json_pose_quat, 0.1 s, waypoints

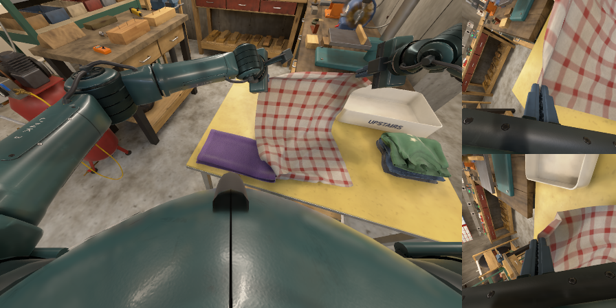R 603 -417 1070, 78 -1 -63, -63 -9 -78, 2. L 640 -123 1033, 71 -42 -56, -64 -6 -77, 3. Base. Head 0 54. Camera 102 0 1325, 58 0 -81, 0 -100 0
{"right": {"position": [0.603, -0.417, 1.070], "rotation": [0.290, -0.664, 0.611, -0.320], "gripper": 0.002}, "left": {"position": [0.640, -0.123, 1.033], "rotation": [0.150, -0.578, 0.669, -0.443], "gripper": 0.003}, "base": [0.000, 0.000, 0.000], "head": [-0.001, 0.948]}

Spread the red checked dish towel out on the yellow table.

{"right": {"position": [0.614, -0.411, 1.069], "rotation": [0.294, -0.669, 0.603, -0.319], "gripper": 0.000}, "left": {"position": [0.640, -0.114, 1.031], "rotation": [0.146, -0.585, 0.664, -0.443]}, "base": [-0.001, 0.000, 0.001], "head": [-0.001, 0.934]}
